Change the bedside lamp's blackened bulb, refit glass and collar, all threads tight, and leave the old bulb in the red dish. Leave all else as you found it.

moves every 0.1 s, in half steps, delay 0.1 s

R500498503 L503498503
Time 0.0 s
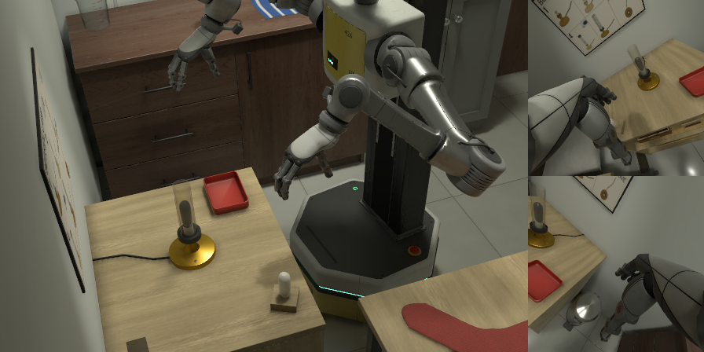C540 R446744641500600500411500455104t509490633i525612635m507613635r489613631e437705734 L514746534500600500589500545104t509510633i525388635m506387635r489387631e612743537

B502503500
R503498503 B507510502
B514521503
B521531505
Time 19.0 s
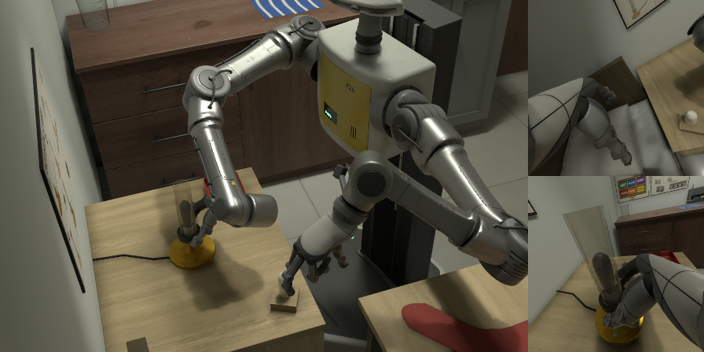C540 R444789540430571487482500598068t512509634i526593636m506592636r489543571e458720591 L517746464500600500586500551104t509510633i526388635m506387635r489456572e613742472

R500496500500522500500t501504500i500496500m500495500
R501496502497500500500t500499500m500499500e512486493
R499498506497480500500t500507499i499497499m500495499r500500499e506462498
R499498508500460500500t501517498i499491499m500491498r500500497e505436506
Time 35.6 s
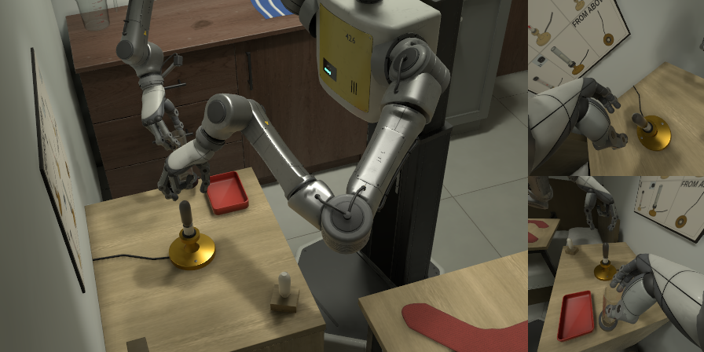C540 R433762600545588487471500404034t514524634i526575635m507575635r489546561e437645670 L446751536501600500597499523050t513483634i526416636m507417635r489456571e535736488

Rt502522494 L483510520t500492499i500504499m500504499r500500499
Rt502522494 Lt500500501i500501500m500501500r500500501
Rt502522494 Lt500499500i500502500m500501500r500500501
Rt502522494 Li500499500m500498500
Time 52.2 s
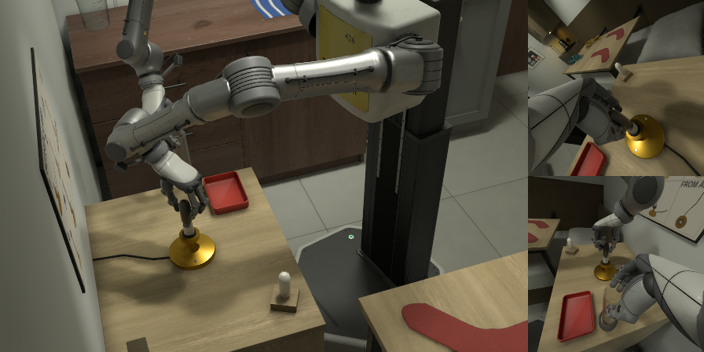C540 R433762600545588487471500404034t514525634i526575635m507575635r489546561e438645669 L443771540500600501408500539028t515471634i525427636m507426635r489456571e490679530

L503498500500446500500t501492499i500504499m500503499
L503498500500412500500t502482495i499507497m499506497r500500497
L503498497500396500500t502477493i499510497m499508496
L504498499500390500500t501487496i499508498m500506498r500500497
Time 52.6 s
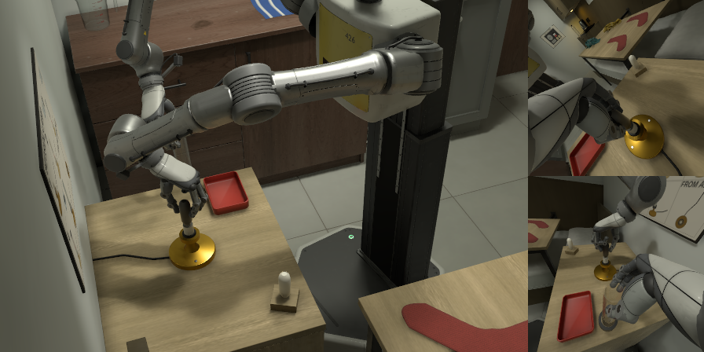C540 R433762599545588487471500404034t514525634i526575635m507575635r489546561e437645669 L442771540500600500400500505022t515468634i526430635m507431635r489456570e491684527

Rt505523494i498490498m499488496 L506498498501390502500t501487496r500500497e532514432
L506498498501390502500t500487496r500500497
L504498499501390502500t500487496r500500497
L504498499501388502500t500487497m500504498r500499497
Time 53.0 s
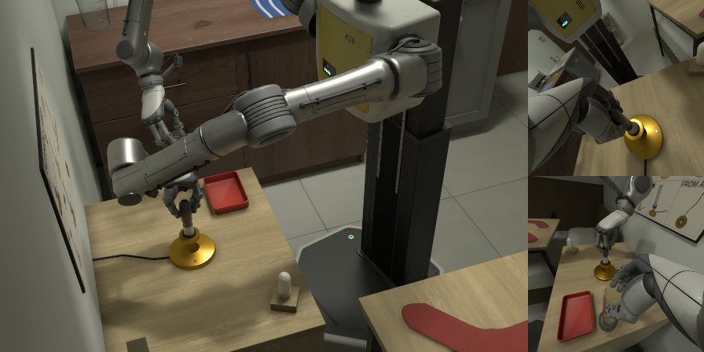C540 R433762599545588487471500404034t514525634i525575635m506575635r489546561e438645669 L442771539500600499428499430020t516468634i526431635m507431635r489456566e498686512

L506498501501388502500t500488497i499507498r500499497
L506498501501390502500t500488497r500499497
L506496501503390503500t500488497i499506498r500499497e570462440
L504496502503388503500t500488497
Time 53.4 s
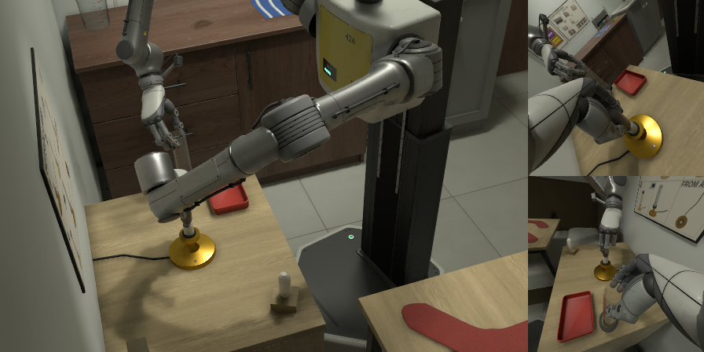C540 R433762599545588487471500404034t514525634i525575635m506575635r489546561e438645669 L442771539501600499493499400021t515468634i526431635m507432634r489455563e513680495

L504498502501390502500t500488497r500499499
L504498505498390501500t500488496
L502498506498390501500t500487496
L502496506500390503500t500486496
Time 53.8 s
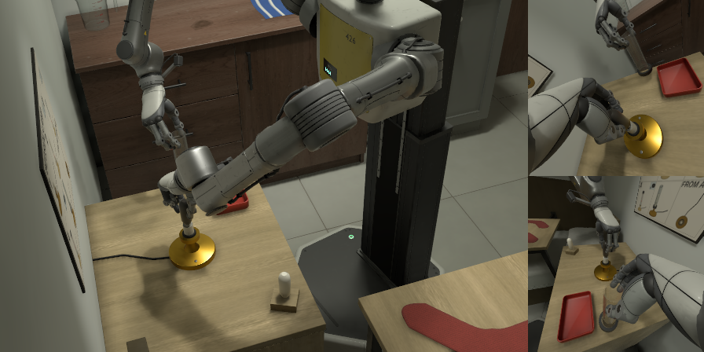C540 R434762599545588487471500404034t514525634i525575635m506575635r489546561e437645669 L443770539501600500576499435021t515469634i526431635m507432634r489454560e521667491

L501496504500390503500t501484496i498506498e455438574
L500496503498390501500t501483495i498507498m499504499e453470565
L501496502496390501500t501482495i499506498e458510540
L504498502494390499500t501485496i500504499m500502500e460544520
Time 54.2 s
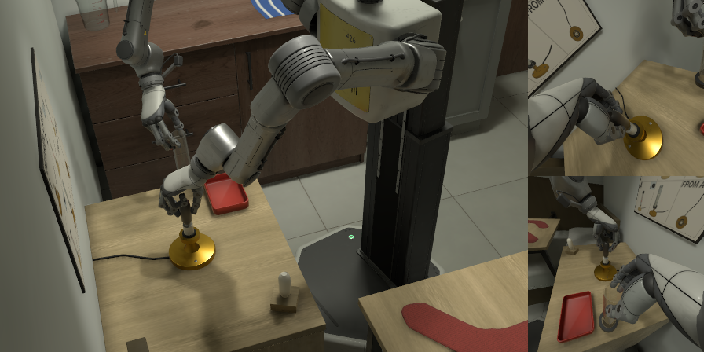C540 R434761599545588487471500404034t514525634i525575635m506575635r489546561e437645669 L442770539500600502599500513021t515470634i525433634m507433634r489454561e514655503

L504498502496408498500t500494499i500502500m501501500e461544522
L504498502496432498500t500501500i499500500m501500500
L504498502496462498500i499500500m500500499
L505498503497486500500t500501500i500499500m500499500
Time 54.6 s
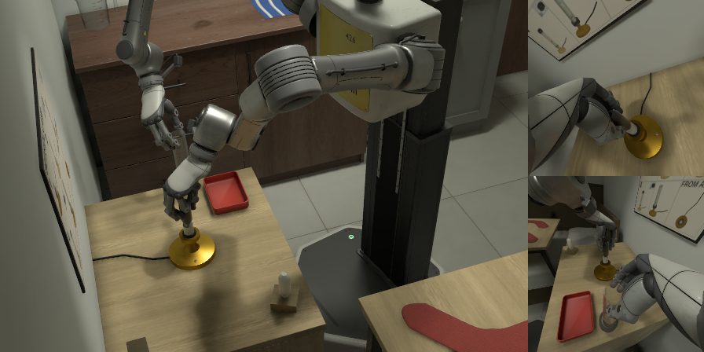C540 R433762599545588487471500404034t514525634i525575635m506575635r489546561e437645669 L443770539500600501569500572022t515471634i525432635m507432634r489454561e507661508

Lt500501500i500499500m500499500
Lt500502500i500498500m500498500
Lt499505500i500493500m500493500r500501502
Li500492500m500491500r500501505
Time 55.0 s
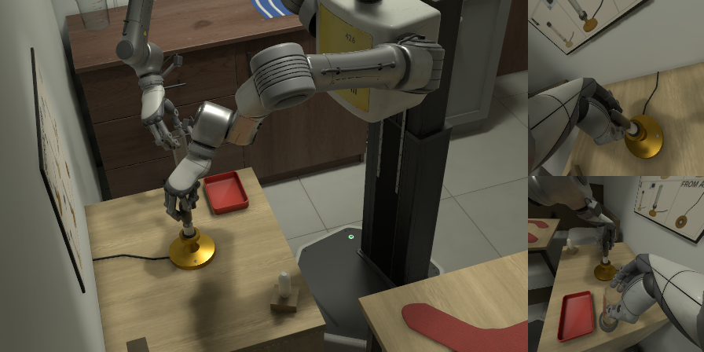C540 R433762599545588487471500404034t514525634i525575635m506575635r489546561e437645669 L443770539500600500564500577025t515472634i525430635m507431634r489454561e506661509

Lm500493501r500503507
Lt500501500m500497501r500502507
L502498499500512500500m500500501r500501505
L502498499500538500500r500500503
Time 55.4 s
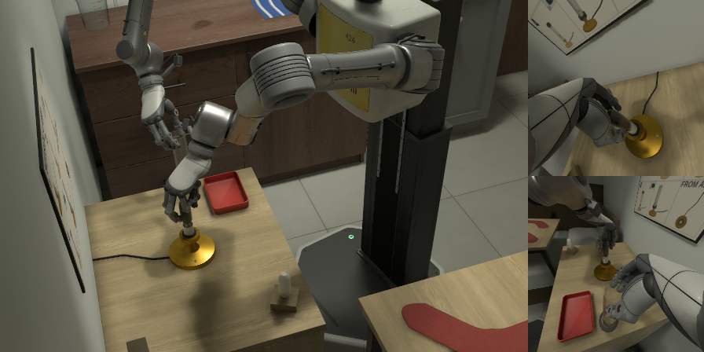C540 R433762599545588487471500404034t514525634i525575635m506575635r489546561e437645669 L443770540500600500564500577038t514476634i525423635m507422635r489456566e506661509

L503500497500566500500r500500502e534502456
Rt503522494 L505500496500590500500
L504498499503606500500e567528418
Rt503522494m500489496 L504498499503612500500
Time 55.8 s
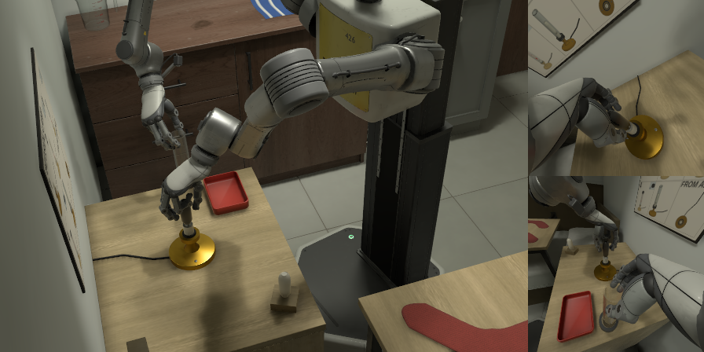C540 R433762599545588487471500404034t514525634i525575635m506575635r489546561e437645669 L442770540500600499591500541038t514477634i525422635m507422635r489457571e513662501

Rt503522494 L505498496501612502500
Rt503522494 L504496499501612502500
Rt503522494 L503496500504610502500
Rt503522494 L501496502503610500500e471508521
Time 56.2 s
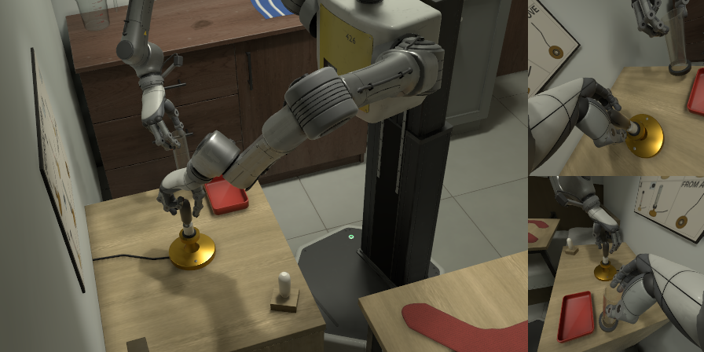C540 R434762599545588487471500404034t514525634i525575636m506575635r489546561e437645669 L443770539500600498592499460038t514477634i525422635m507422635r489457571e522664491

Rt503522494 L502498499502612499500
Rt503522494 L503500497502612499500e449548529
Rt502522494 L503498500502610499500e448574525
Rt502522494 L504498499500610497500e444586533
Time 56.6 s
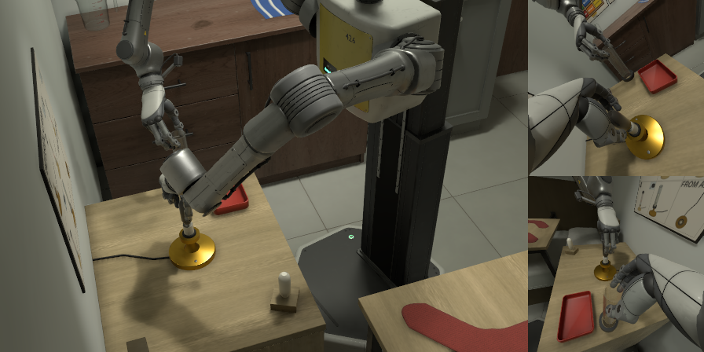C540 R433762599545588487471500404034t514525634i525575636m506575635r489546561e437645669 L442770540499600500532500405038t514477634i525422635m507422635r489457571e515668496

Rt502522494 L505500496500610497500
Rt502522494 L503500497499612498500
Rt502522494 L503498503499612498500e434558583
Rt502522494 L503498503499610498500
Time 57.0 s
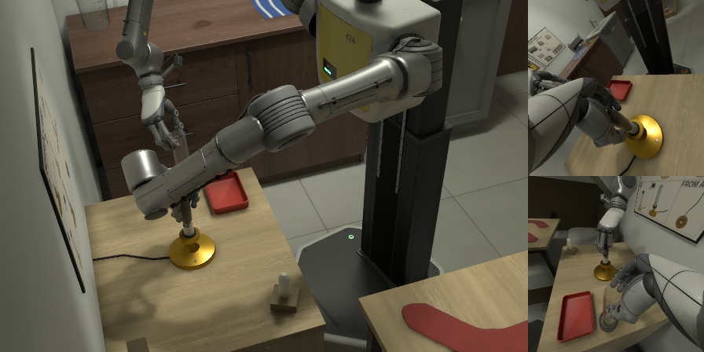C540 R433762599545588487471500404034t514525634i525575636m506575635r489546561e437645669 L443770539499600501452500412038t514477634i525422635m507422635r489457571e503681506

Rt502522494 L503498500499610498500
Rt502522494 L503496503499612498500
Rt502522494 L504496502497612500500t500498500i500502500m500502500
Rt502522494 L504498502497610500500t500495499i500501500m500502499e475470564
